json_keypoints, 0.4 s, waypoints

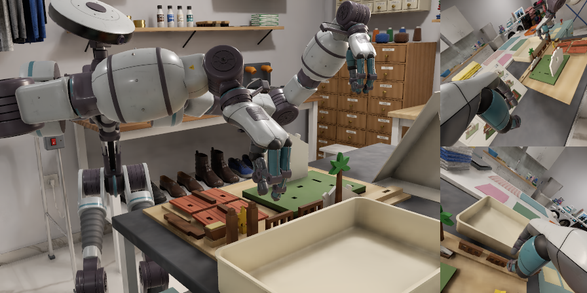R 796 290 119, 4 0 -100, 97 26 4, 6, tips 22 40 153, 24 77 155, 8 54 93. L 340 766 243, 0 -2 -100, -99 13 -1, 25, tips 21 -35 154, 30 -80 155, 6 -80 155. Camera 1518 11 396, -94 24 -24, 26 97 -3
{"right": {"points": [791.3, 290.0, 238.5, 783.6, 287.1, 118.1, 808.2, 293.7, 119.1], "thumb": [21.6, 39.7, 153.3], "index": [24.1, 76.8, 154.7], "middle": [8.5, 54.4, 92.6]}, "left": {"points": [339.5, 768.6, 363.2, 317.8, 768.9, 243.1, 362.1, 763.1, 243.4], "thumb": [21.1, -35.2, 153.6], "index": [30.2, -80.4, 155.0], "middle": [6.1, -80.2, 154.6]}}

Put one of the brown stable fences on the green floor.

{"right": {"points": [791.5, 307.6, 218.4, 784.4, 304.9, 97.9, 810.2, 312.3, 99.2], "thumb": [21.6, 38.9, 153.9], "index": [24.0, 77.5, 154.9], "middle": [8.5, 54.4, 92.8]}, "left": {"points": [335.0, 776.6, 357.2, 312.5, 778.7, 237.2, 356.8, 772.2, 237.2], "thumb": [21.1, -35.3, 153.6], "index": [30.2, -80.2, 154.9], "middle": [6.1, -80.3, 154.5]}}
